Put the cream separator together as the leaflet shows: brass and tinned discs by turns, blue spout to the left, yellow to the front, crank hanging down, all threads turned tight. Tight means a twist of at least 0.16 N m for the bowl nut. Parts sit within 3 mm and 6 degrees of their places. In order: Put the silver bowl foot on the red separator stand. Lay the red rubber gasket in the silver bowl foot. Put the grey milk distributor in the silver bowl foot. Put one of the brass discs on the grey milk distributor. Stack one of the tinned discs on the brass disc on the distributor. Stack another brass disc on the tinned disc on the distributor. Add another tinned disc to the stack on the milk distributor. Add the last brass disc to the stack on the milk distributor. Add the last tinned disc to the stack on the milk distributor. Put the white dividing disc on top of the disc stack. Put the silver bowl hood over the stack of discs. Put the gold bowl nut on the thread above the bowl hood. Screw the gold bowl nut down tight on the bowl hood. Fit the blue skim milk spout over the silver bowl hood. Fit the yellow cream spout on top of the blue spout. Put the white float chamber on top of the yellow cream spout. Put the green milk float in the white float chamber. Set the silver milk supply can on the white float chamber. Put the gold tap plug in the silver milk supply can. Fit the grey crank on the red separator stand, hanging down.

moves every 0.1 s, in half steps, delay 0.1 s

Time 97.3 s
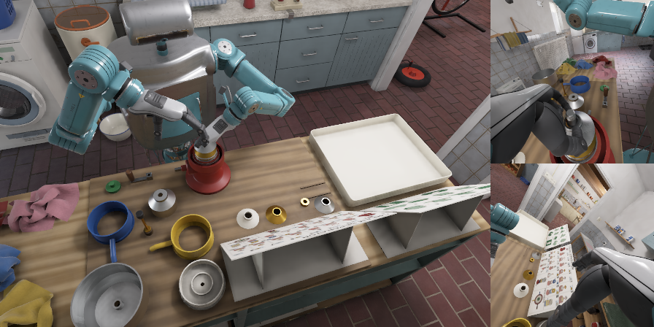C552 R465625363517598498597483485096t515488623i521606624m504606625e392639377 L469688417459587527554500584019t517477607i517431608m506455562e541686471

L500524500
L500528500
L500524500t500496498i500505498
L500514500t500499499i500502499
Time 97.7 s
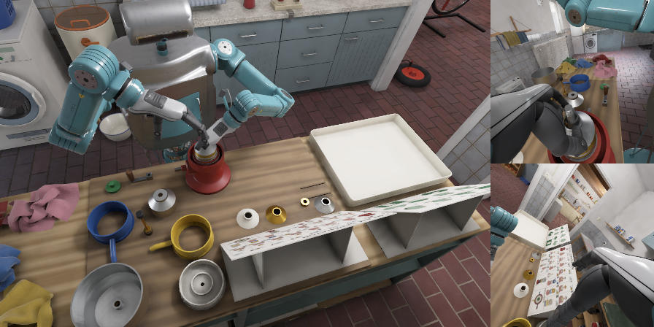C552 R465625363517598498597483485096t515488623i521606624m504606625e392639377 L469691417459587527554500584019t517477607i517431608m506455562e541688473

Lt500501500i500499500
L500500500t500502500i500499500
Lt500503500i500498500
Lt499505500i499493500m500501504
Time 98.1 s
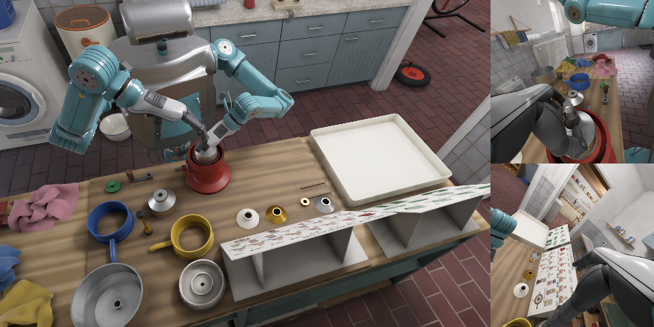C552 R465625363517598498597483485096t515488623i521606624m504606625e392639377 L469694417459587527554500584020t517477607i517431608m506455562e541689473

Li499494500m500502507
Lt499502500m500501509
Li500499499
Lm500500504
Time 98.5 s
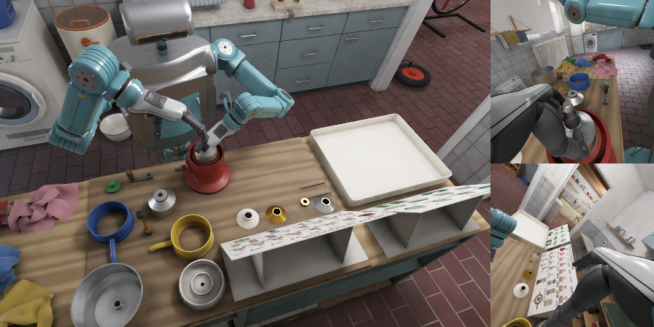C552 R465625363517598498597483485096t515488623i521606624m504606625e392639377 L469694417459587527554500584026t516482607i516424608m506457569e541689473

Lm500500503
hold
hold
L500478500
L500454500
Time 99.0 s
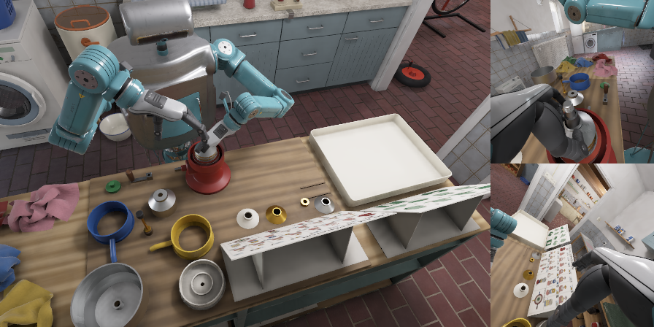C552 R465625363517598498597483485096t515488623i521606624m504606625e392639377 L469693417459587527554500584026t516482607i516424607m506457574e541689473

L498432499
L501422498
L510430492
L522448481
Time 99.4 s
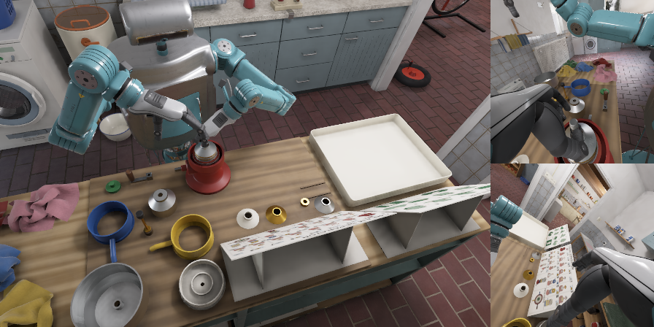C552 R465625363517598498597483485096t515488623i521606624m504606625e392639377 L469679417459587526554500584026t516482607i516424607m506457574e541682469

L545476464500494500500
L567502449500486500500
L582524441500480500500
L587540441500476500500
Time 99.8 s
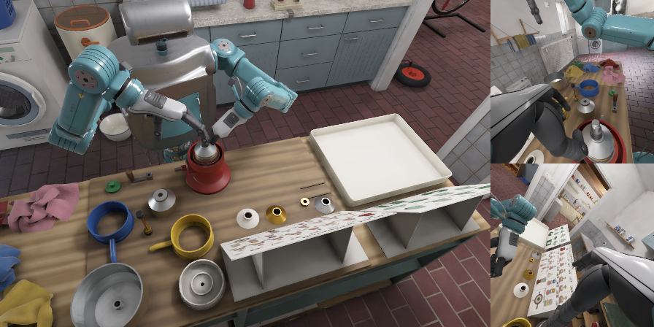C552 R465625363517598498597483485096t515488623i521606624m504606625e392639377 L480675409457587524549500587026t516482607i516424607m506457574e541677467

L584552442500476500500
L582558447500476500500
L580564451500476500500
L579568453498476499500
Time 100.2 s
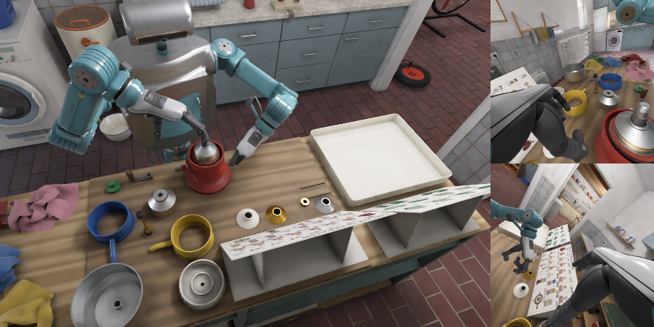C552 R465625363517598498597483485096t515488623i521606624m504606625e392639377 L497686397453587517533500594026t516482607i516424607m506457574e543681471

L576570454498474499500
L576572455498474499500
L575576457500476500500
L572578458500476500500e495514502
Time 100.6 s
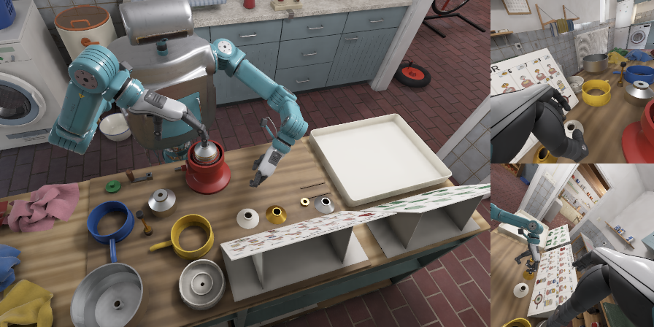C552 R465625363517598498597483485096t515488623i521606624m504606625e392639377 L513701387450587508516500599027t516482607i516424607m506457574e543685474

L569580459501476498500
L569580461499476497500
L561576464498476499500
L554570470498478499500
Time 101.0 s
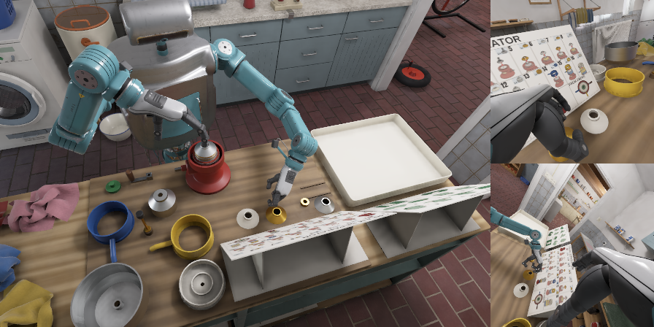C552 R465625363517598498597483485096t515488623i521606624m504606625e392639377 L528718378450587500499499600027t516482607i516424607m506457574e541688472

L539556476498484499500
L525542485500488500500
L510522492
hold
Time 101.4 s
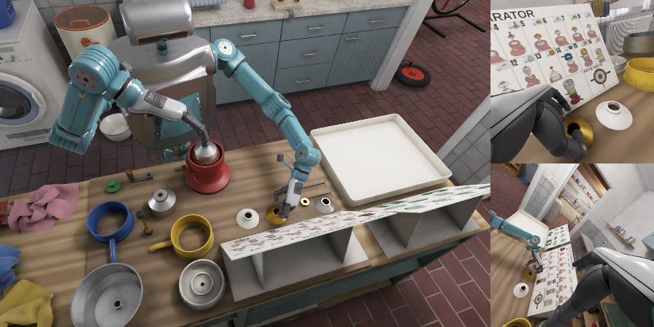C552 R465625363517598498597483485096t515488623i521606624m504606625e392639377 L535728374450586495489500599027t516482607i516424607m506457574e537691469

hold
hold
hold
L500516500
L501532498
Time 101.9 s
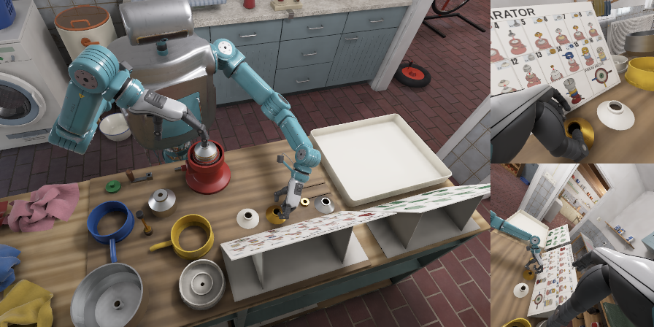C552 R465625363517598498597483485096t515488623i521606624m504606625e392639377 L535729374450586494488500599027t516482607i516424607m506457574e537691469

L501536498
L500528500
L500516500
hold
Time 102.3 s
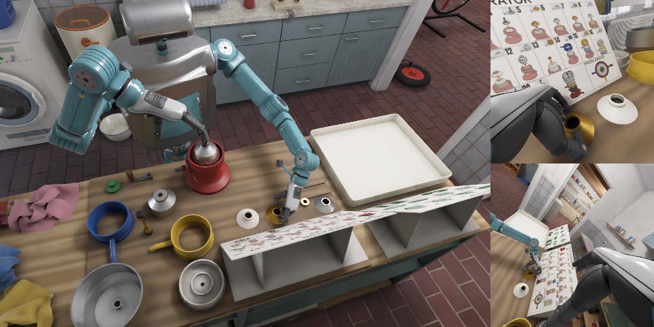C552 R465625363517598498597483485096t515488623i521606624m504606625e392639377 L536735374450586494488500599027t516482607i516424607m506457574e535693468

L500500500
Lt500497500i500503500
Lt501495500i501505500
hold
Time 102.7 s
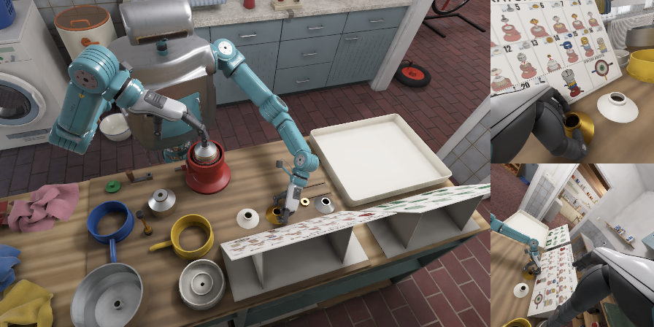C552 R465625363517598498597483485096t515488623i521606624m504606625e392639377 L536736374450586494488500599024t516481607i516426607m506457574e535693468

Li501505501
Li500505501
Lt500499500i500505500
Lt500499500
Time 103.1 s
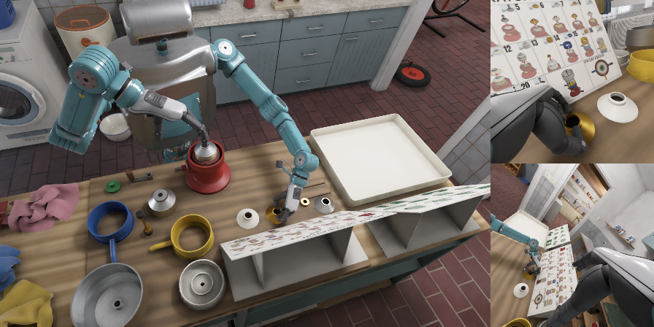C552 R465625363517598498597483485096t515488623i521606624m504606625e392639377 L536736374450586494488500599018t517477607i517432608m506457574e535693468

Lt500499499
Lt500496498i501504498m500500497
Lt500495498i501506497
Lm500500497
Lm500500497
Lm500500497
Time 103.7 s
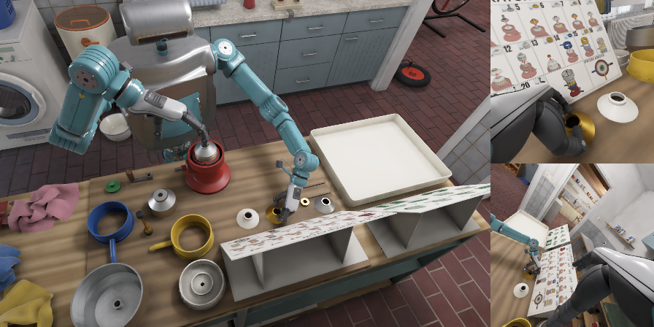C552 R465625363517598498597483485096t515488623i521606624m504606625e392639377 L536736374450586494488500599018t517477607i517432608m506457571e535693468

Lm500500497
hold
Lm500500497
L497488501
L497468503498502499500m500500497
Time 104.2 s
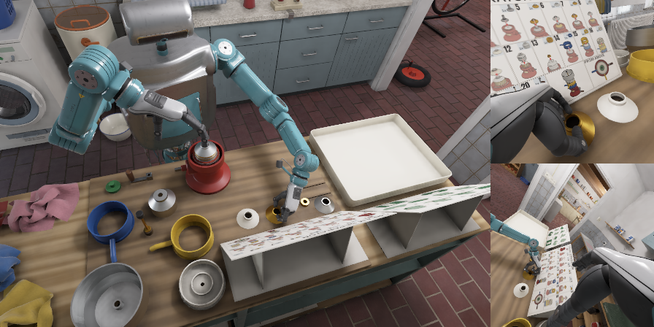C552 R465625363517598498597483485096t515488623i521606624m504606625e392639377 L536736374450586494488500599018t517477607i517432608m507457567e535693468

L487448509498508499500
L471430520500516500500
L456420528502520501500m500499498
L450416532500522500500e523476517
